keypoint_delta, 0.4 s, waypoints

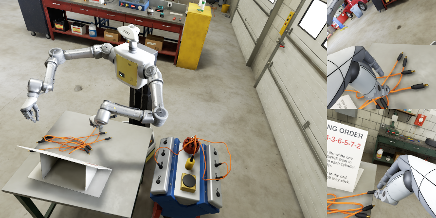R -706 1007 886, 28 92 -28, -37 -17 -91, 0, tips 17 39 134, 17 60 136, 7 47 76, -11 44 67. L -304 1034 889, 0 100 1, 70 1 -72, 14, tips 15 -29 135, 17 -72 136, 7 -47 80, -11 -43 71. Base. Camera 1200, 10 66 74, 99 -14 0

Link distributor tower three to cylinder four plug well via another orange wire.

R553482523493509564479515527t498487500i499516500m500500504r500500504 L471501497505500519482497502t500500500i500500500m500500500r500499499
